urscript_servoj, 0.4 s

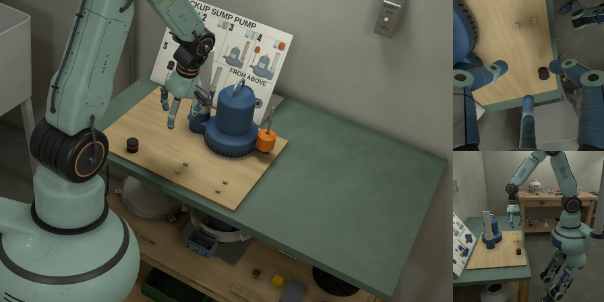R joints 22 14 122 16 41 -153, 363 -116 180, 2 14 -99, -48 87 11, 64, tips 0 -40 146, 35 20 147, -35 20 147. Torso joints 291. Base. Camera -870 -449 1157, 75 11 -65, 24 -96 11
servoj([0.3925, 0.2398, 2.1267, 0.2794, 0.7160, -2.6777])
rq_move(141)
set_thumb([0.000, -0.040, 0.146])
set_index([0.035, 0.020, 0.147])
set_middle([-0.035, 0.020, 0.147])
set_torso([0.291])
set_base([0.000, 0.000, 0.0000])

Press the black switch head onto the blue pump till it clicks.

servoj([0.0837, 0.2839, 2.2215, 0.0795, 0.5256, -2.4229])
set_thumb([0.000, -0.041, 0.146])
set_index([0.035, 0.019, 0.147])
set_middle([-0.034, 0.020, 0.147])
set_base([0.000, 0.000, 0.0001])
